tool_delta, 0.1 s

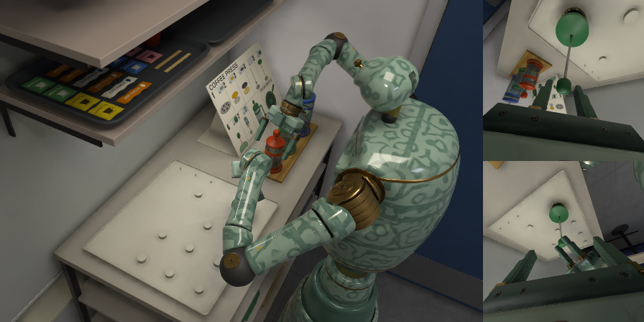R 153 883 1073, -36 87 -33, 69 1 -72, 110. L 78 959 1023, -6 76 64, -100 0 -9, 41. Base. Camera 1165, 4 66 75, 100 -6 0

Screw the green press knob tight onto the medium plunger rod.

R497499504499502497460 L504500503500498500500 B500500500
